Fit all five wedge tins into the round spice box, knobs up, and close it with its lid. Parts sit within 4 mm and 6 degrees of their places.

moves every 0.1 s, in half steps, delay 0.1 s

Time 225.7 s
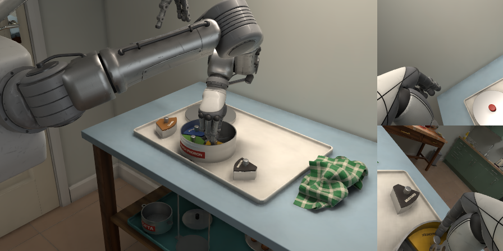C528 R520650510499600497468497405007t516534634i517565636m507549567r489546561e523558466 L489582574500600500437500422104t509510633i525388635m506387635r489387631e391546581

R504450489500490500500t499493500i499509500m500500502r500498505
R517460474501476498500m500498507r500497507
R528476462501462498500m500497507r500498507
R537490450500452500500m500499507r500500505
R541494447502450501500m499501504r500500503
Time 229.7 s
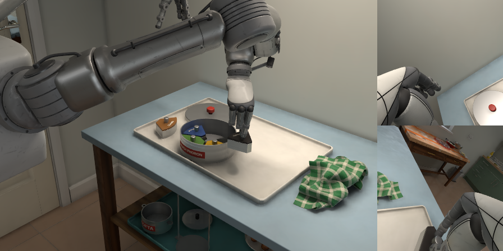C528 R538635493500600500488500401004t516535634i517562635m507548568r489547560e525548445 L489582574500600500437500422104t509510633i525388635m506387635r489387631e391546581

R488498525500558500500t501511497
R488498525502558501500t501511497
R488498523502558501500t501511497e504520512
R488498523500558500500t501511497e503516510
R488498523500560500500t501511497
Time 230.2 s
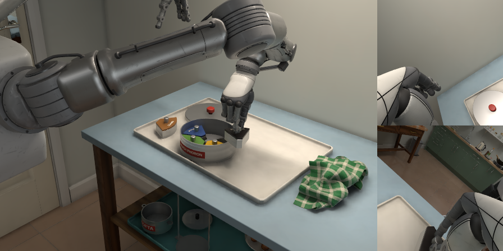C528 R535635500500600500440499420004t516535634i517562635m507548568r489547560e526553448 L489582574500600500437500422104t509510633i525388635m506387635r489387631e391546581

R488498525503558499500t501511497
R488498525503558499500t501511497
R488498523502558501500t501511497
R488498523500560500500t501511497
R488496523500558500500t501511497
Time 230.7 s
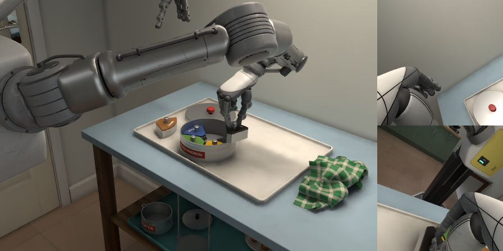C528 R533635507500600499408500461004t516535634i517562635m507548568r489547560e528556446 L489582574500600500437500422104t509510633i525388635m506387635r489387631e391546581

R488496525503558499500t501511497e503502482
R488498525503558499500t501511497e503500477
R488498523503560499500t501511497e503500471
R487498523502558501500t501511497e503500471
R487498523503558499500t501511497
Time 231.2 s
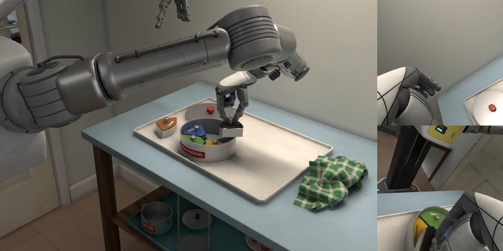C528 R531635513500600499401500513004t516535634i517562635m507548568r489547560e528556440 L489582574500600500437500422104t509510633i525388635m506387635r489387631e391546581

R488496525501558498500
R488496525503558499500
R487496523503556499500
R489496517503544499500
R491496511503530499500
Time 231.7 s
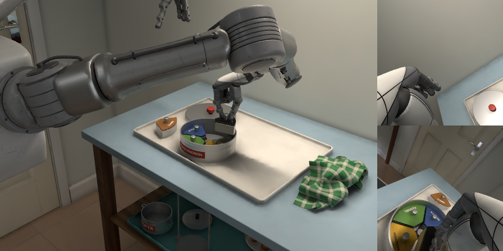C528 R528635520500600499420500560004t516535634i517562635m507548568r489547560e528554432 L489582574500600500437500422104t509510633i525388635m506387635r489387631e391546581

hold
R497498501500506500500
hold
R496498499501500498500
hold
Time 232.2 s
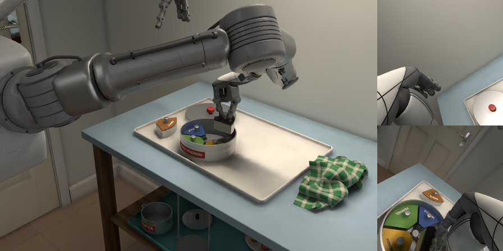C528 R528635521499600500426500567004t516535634i517562635m507548568r489547560e528553429 L489582574500600500437500422104t509510633i525388635m506387635r489387631e391546581

hold
R500502500504498501500
R503508499507496505500
R503522499
R498532499
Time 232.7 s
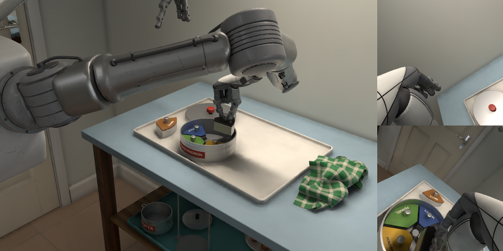C528 R528637521498600503425497566004t516535634i517562635m507548568r489547560e529555429 L489582574500600500437500422104t509510633i525388635m506387635r489387631e391546581

R498540499
R501542498
R501540498
R498536499e504518517
R497526501
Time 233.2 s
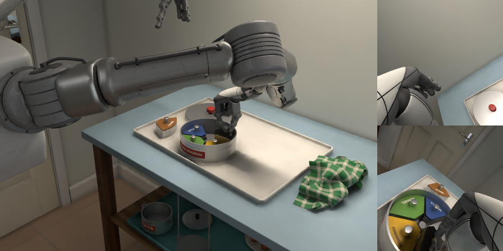C528 R529647521498600503425496566004t516535634i517562635m507548568r489547560e530561430 L489582574500600500437500422104t509510633i525388635m506387635r489387631e391546581

R496520500
R496512499
R496506499
R498500499
hold
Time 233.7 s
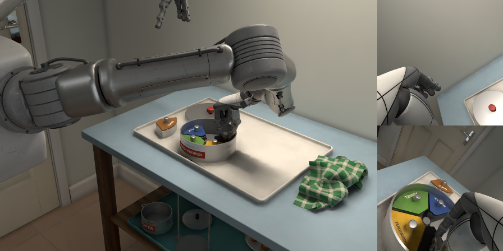C528 R529652521498600503425497566004t516535634i517562635m507548568r489547560e531563432 L489582573500600500437500422104t509510633i525388635m506387635r489387631e391546581

hold
R498498499t501506498i501494498
R498500499t500501500i500499500
Rt500499500i500501500
R496496500
R496484500t500499500i500501500
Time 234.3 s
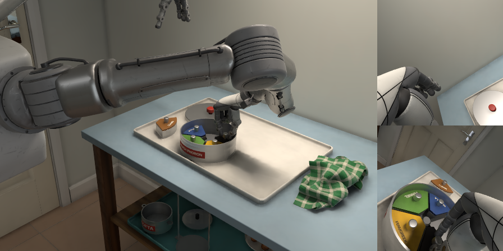C528 R529652521498600503425497566006t516534634i517564636m507548568r489547560e531563432 L489582574500600500437500422104t509510633i525388635m506387635r489387631e391546581

R496468500t500499500i500501500
R493454501500502500500t499495500i499505500m500500501
R484450507500504500500t499492500i499510500m500500502r500498505
R461460521500508500500t499494500m500499507r500497507
R438476535498514499500t500498500m500499505r500497507
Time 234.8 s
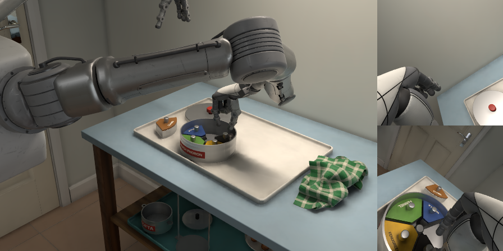C528 R527643522498600503426497567016t515527634i517571636m507548569r489545563e530559430 L489582573500600500437500422104t509510633i525388635m506387635r489387631e391546581

R424488545498520499500m500499507r500499506
R416494548498522499500t500501500m500500506
R415498545498522499500m500500505
R414498547500520500500r500500501
R416498548500520500500
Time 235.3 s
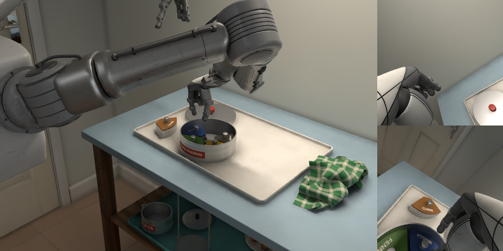C528 R508642533499600501439499579017t515527634i517574636m507547579r489544571e528552437 L489582574500600500437500422104t509510633i525388635m506387635r489387631e391546581

R416500548498522499500
R416506548499522497500m500500501
R419512545501520498500
R436514535500516500500
R458510524500512500500
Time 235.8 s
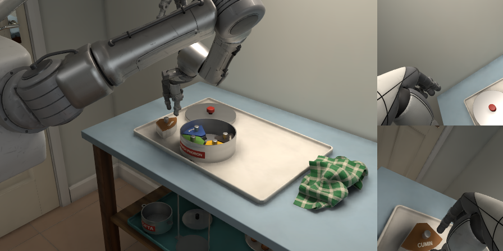C528 R487644545500600500455500589017t515527634i517574636m507547580r489543571e521544455 L489582574500600500437500422104t509510633i525388635m506387635r489387631e391546581

R477506510
hold
hold
hold
R498512499t500502500i499497500
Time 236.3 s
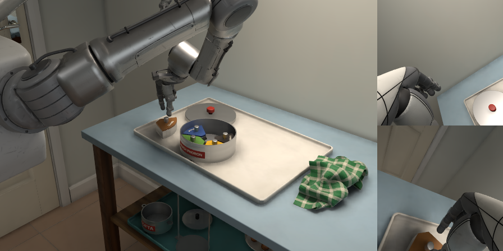C528 R483645548500600500458500591017t515527634i517574636m507547580r489543571e518542461 L489582573500600500437500422104t509510633i525388635m506387635r489387631e391546581

R499528502t501505500i500494500
R499534502i500493500
R498530499t501504500i501493500
R496520499t501504500i501493500
R496510499t501504500i501493499
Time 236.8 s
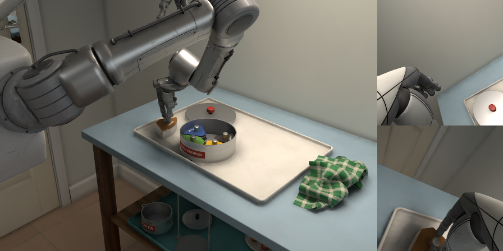C528 R484652548500600500458500591007t516532634i517566636m507547580r489543571e520546463 L489582574500600500437500422104t509510633i525388635m506387635r489387631e391546581

R498502499t501504500i501493499
Rt500502499i500496499
Rt501506498i501493498m500500498r500500498
Rt501511497i502489496m500500496r500500497
Rt501512497i502489496r500500497
Rt501512497i502488496m500500497r500500497
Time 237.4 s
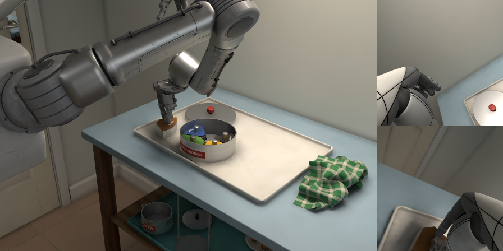C528 R484653548500600500458500591003t516534634i518561636m507547577r489543569e520548463 L489582574500600500437500422104t509510633i525388635m506387635r489387631e391546581

Rt501512497m500500497r500500497
Rt501512497m500500497r500500497
R496492499t501512497m500500497r500500497
R496482499t501512497m500500497r500501497
R498464499500498500500t501512497m500500497r500501497
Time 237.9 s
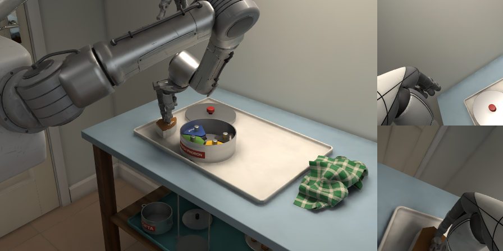C528 R483652548500600500458500591003t516535634i518562636m507547573r489544564e520547463 L489582574500600500437500422104t509510633i525388635m506387635r489387631e391546581

R503442499500494500500t501512497m500500497
R513428494500484500500t501511497m500500497r500501498
R527428487500470500500t501511496m500501498
R539446483500456500500
R547468480500448500500t501512497m500501499r499501499
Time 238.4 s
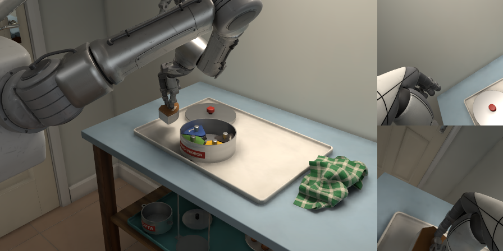C528 R487637546500600500445500583003t516535634i518561636m507548569r489545561e520542456 L489582574500600500437500422104t509510633i525388635m506387635r489387631e391546581

R549486479500444500500
R549494479500442500500
R549498481498442499500
R547500480498444499500
R547500480497444501500e498526536
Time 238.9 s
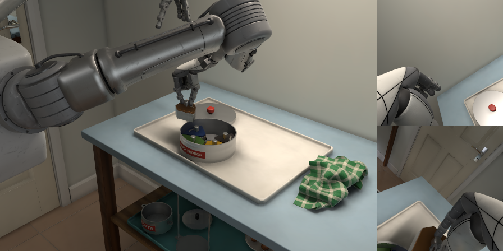C528 R500635541500600501411500547004t516535634i518561636m507549568r488546560e525552452 L489582574500600500437500422104t509510633i525388635m506387635r489387631e391546581

R547500480497442501500
R549498481498442499500
R547500480501442498500
R547500480501444498500
R547500480498444499500
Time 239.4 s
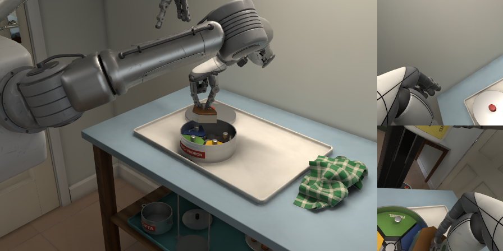C528 R513635536499600501400499498004t516535635i518561636m507549568r488546560e525557460 L489582574500600500437500422104t509510633i525388635m506387635r489387631e391546581

R539498483496450499500
R529500488497462497500
R516500492499478497500
hold
hold
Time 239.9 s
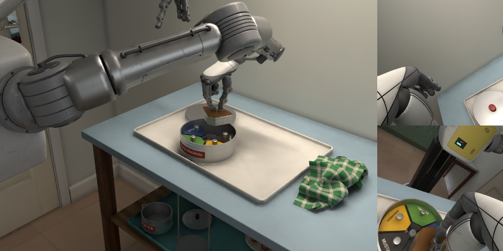C528 R522635533499600500406500466004t516535635i518561636m507549568r488546560e523561467 L489582574500600500437500422104t509510633i525388635m506387635r489387631e391546581

hold
hold
hold
R496502500498502499500
R496508500497506501500
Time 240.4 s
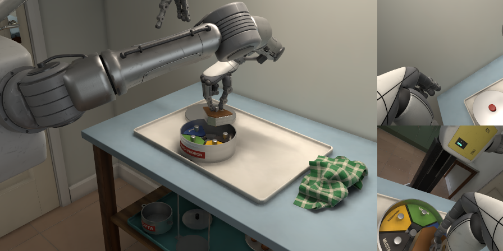C528 R522635533500600500406500466004t516535635i518561636m507549568r488546560e523561467 L489582574500600500437500422104t509510633i525388635m506387635r489387631e391546581

R496520499
R498530499
R497538501
R499542504
R499542502
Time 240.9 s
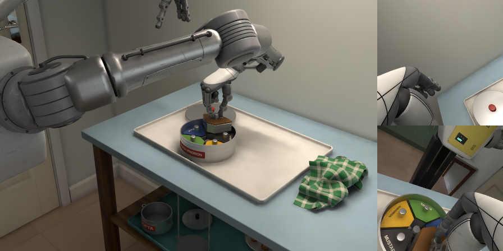C528 R522643533499600499405499468004t516535635i518561636m507549568r488546560e523565468 L489582574500600500437500422104t509510633i525388635m506387635r489387631e391546581

R498536499e497522514
R496526499
R496518500
R496512499
R496506499
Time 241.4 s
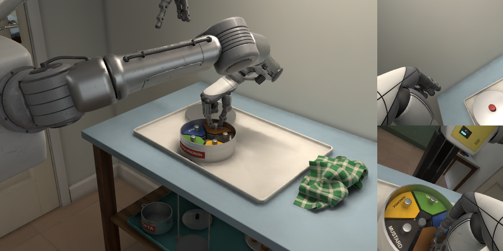C528 R522651533499600499405499468004t516535635i518561636m507549568r488546560e523569470 L489582573500600500437500422104t509510633i525388635m506387635r489387631e391546581

R496502499
hold
hold
hold
Rt501506498i500494498
R498500499t500499500i500499500
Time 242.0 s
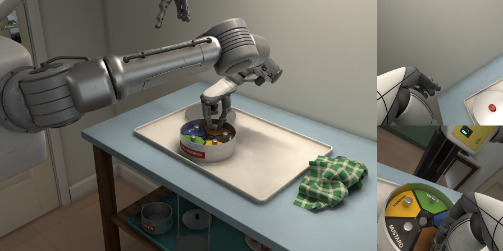C528 R522652533499600499405499468004t516535634i518562636m507549568r488546560e523570470 L489582574500600500437500422104t509510633i525388635m506387635r489387631e391546581

Ri500501500
R496496499
R496484499t500499500i500501500
R498470499i500501500
R499456504500504500500t499496500i499505500m500500501r500500501
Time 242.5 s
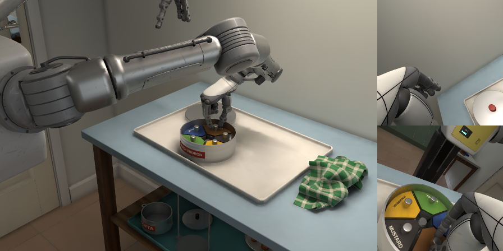C528 R522650533499600499405499468007t516533635i517564636m507549568r488546560e523570470 L489582574500600500437500422104t509510633i525388635m506387635r489387631e391546581

R497450512501510498500t499493499i499509499m500501504r500498505
R495460533501524498500t499491499i499511499m500498507r501497507
R494476552500538500500t498491500i499512500m500499504r501498507
R495490567500548500500m500497505r500500506
R495496571500552500500m499500506r500500504
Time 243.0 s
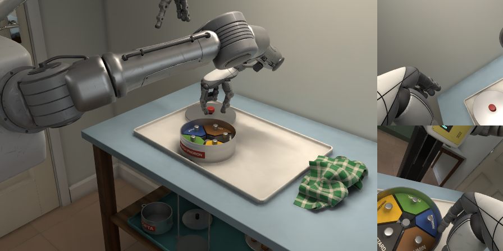C528 R522641541499600499401499488024t514522634i516578636m507547574r489543568e522566471 L489582573500600500437500422104t509510633i525388635m506387635r489387631e391546581

R494500573503554499500t500500499
R495500571503554499500t500501500m500500502r500500501
R494498573503556499500m500500501
R494502573501556498500e486510529
R494510573501554498500
